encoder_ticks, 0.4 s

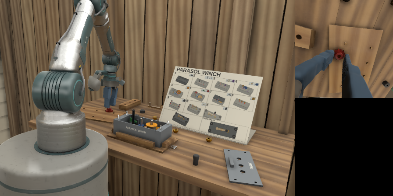R joints -36 39 98 4 49 -70, 466 329 46, -12 -2 -99, -97 -22 12, 29. Torso joints 169. Base. Camera -350 -740 465, 70 67 -27, 70 -72 4
1641,2496,3165,2091,2602,1256,29,169,0,0,2048

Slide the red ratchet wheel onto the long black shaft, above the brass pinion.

1642,2514,3171,2092,2577,1252,29,169,0,0,2048
